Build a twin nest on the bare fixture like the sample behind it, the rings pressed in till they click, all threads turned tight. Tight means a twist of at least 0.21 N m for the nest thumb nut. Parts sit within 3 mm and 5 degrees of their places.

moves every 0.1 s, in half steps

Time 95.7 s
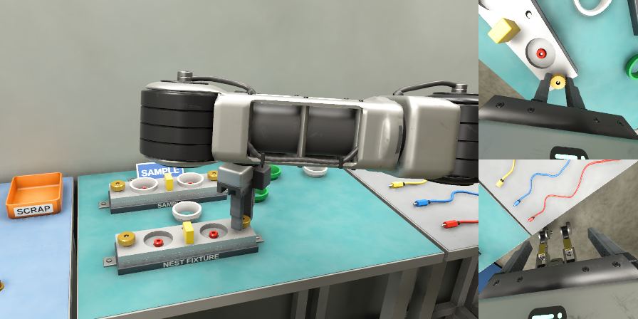C524 R652555445500600500600500494110e716511414 L508611427500600499557501582029e490538360

L500500502502610500500
L500500502502610500500
L500500502500604500500
L500500502500576500500
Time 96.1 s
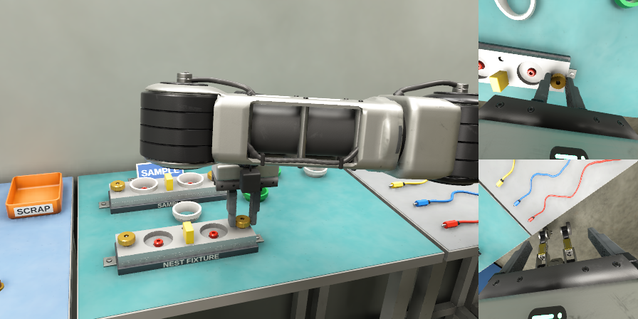C524 R652555445500600500600500494110e716511414 L508611427500600500599500515029e490538360

L500500502502544500511
L498500502502518500500
L498500502500504500500
L500500498
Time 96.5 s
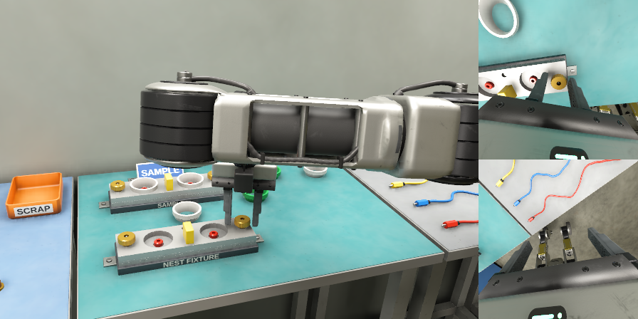C524 R652555445500600500600500494110e716511414 L508611427500600500600500495040e490538360

L502500498500500500500
hold
hold
L500500500500456500500
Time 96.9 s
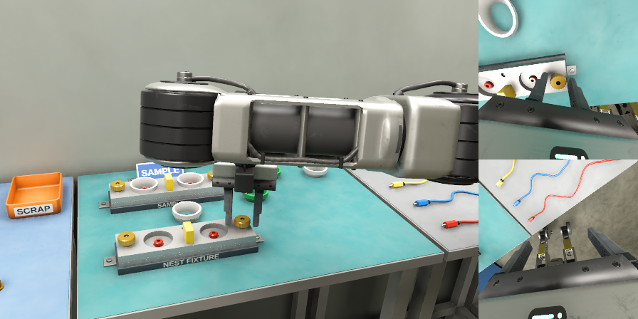C524 R652555445500600500600500494110e716511414 L508611427500600500600500495040e490538360

L500500500500412500500
L500500500500398500500e500504502
L500500500500396500500
L500500500500396500500
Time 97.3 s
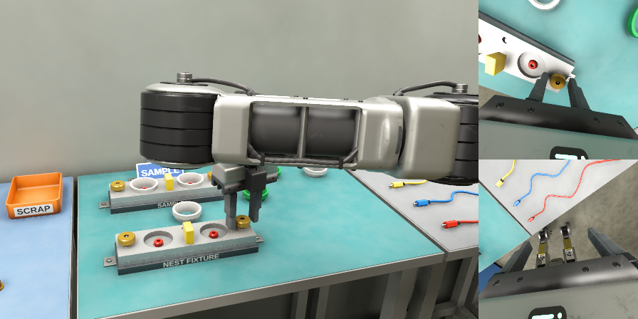C524 R652555445500600500600500494110e716511414 L508611427499600500579501562040e490539360

L500500500500396500500
L500500500500396500500
L500500500500396500500e498506498
L500500500500396500500
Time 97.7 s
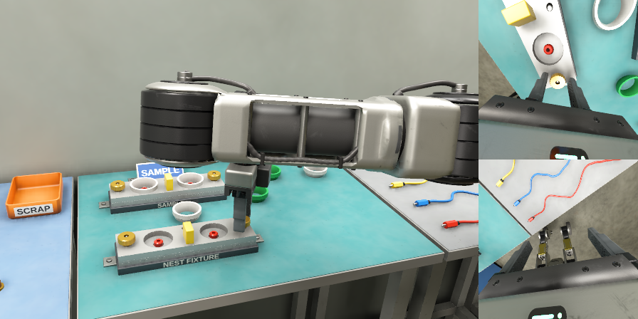C524 R652555445500600500600500494110e716511414 L508611427500600500512501599040e490539360

L500500500500396500500
L500500500500396500500
L500500500500398500500
L500500500500398498500
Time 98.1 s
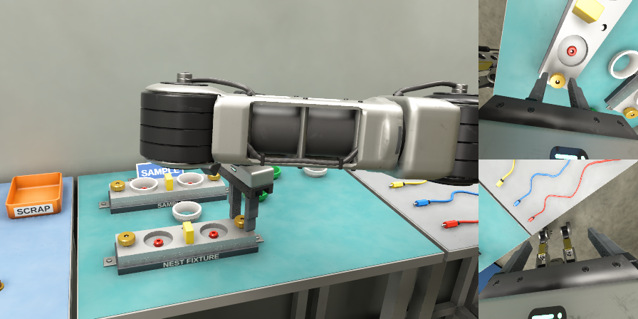C524 R652555445500600500600500494110e716511414 L508611427500600500438500579040e490539360

L500500500500396498500e499504496
L500500500500396500500
L500500500500396500500
L500500500500396500500
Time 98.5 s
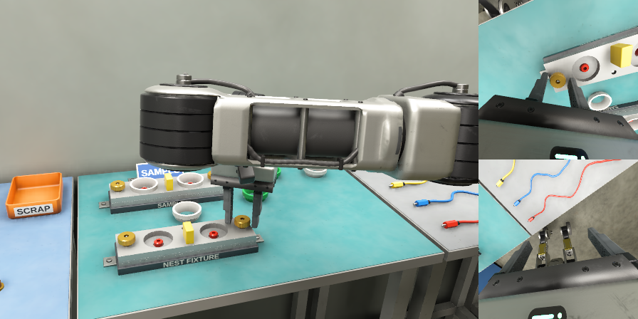C524 R652555445500600500600500494110e716511414 L508611427500600500401500512040e490539360

L500500500500396500500
L500500500500396500500
L500500500500396500500e498506498
L500500500500396500500
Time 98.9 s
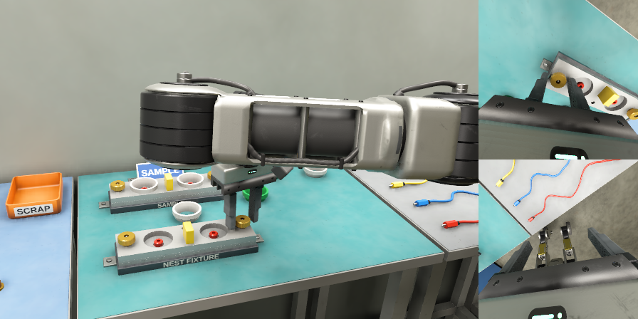C524 R652555445500600500600500494110e716511414 L508611427500600500422500438040e490539360

L500500500500396500500
L500500500500396498500
L500500500500396498500
L500500500500396500500
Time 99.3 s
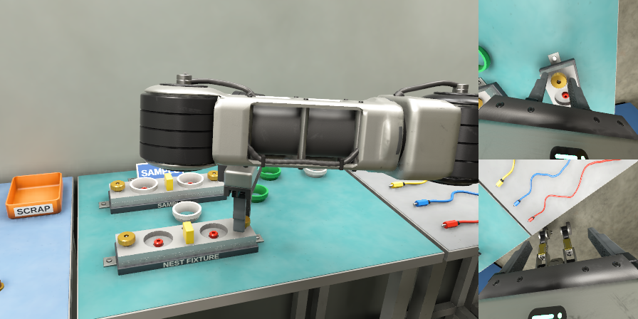C524 R652555445500600500600500494110e716511414 L508611427500600500489500401040e490539359

L500500500500398500500e500504502
L500500500500398500500
L500500500500402500500
L500500500500438500500
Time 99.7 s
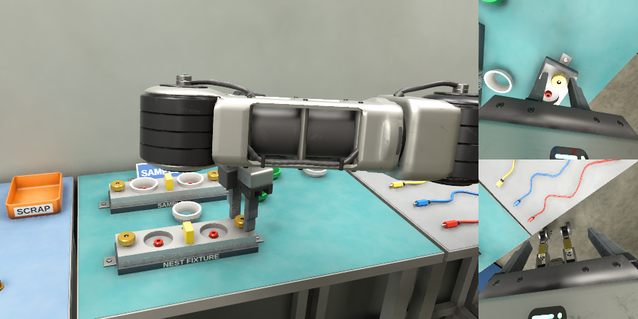C524 R652555445500600500600500494110e716511414 L508611427500600500560500420040e490539359

hold
hold
L500500500500500500478
hold
